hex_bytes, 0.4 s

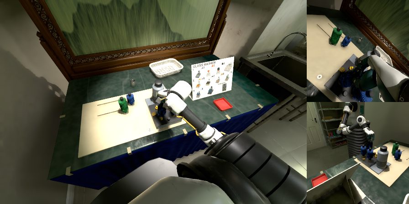R 57 534 437, 0 100 0, -49 0 87, 13, tips 15 32 123, 25 60 125, 6 60 125, -10 40 59, -21 40 53. Base. Head -31 49. Camera 745, 0 76 65, 100 0 0

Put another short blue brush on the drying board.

8C9B7477E7FA804846FFF8008008008008008008008008007F48097FC7FC80B7E9800800800800800
